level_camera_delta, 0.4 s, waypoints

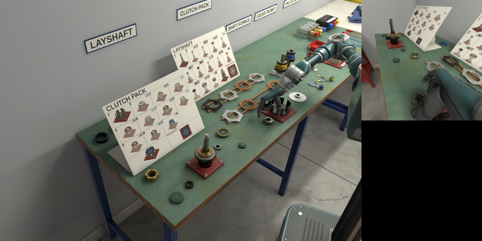R 406 885 1146, -5 88 -47, -100 0 9, 48, tips 15 4 124, 15 90 125, 6 43 74, -10 41 65, -21 40 59. Base. Camera 930, -1 62 78, 100 1 0

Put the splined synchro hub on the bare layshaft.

R502524503500499500489t500508500i500492500m500500499r500500500l500500500 B500500500
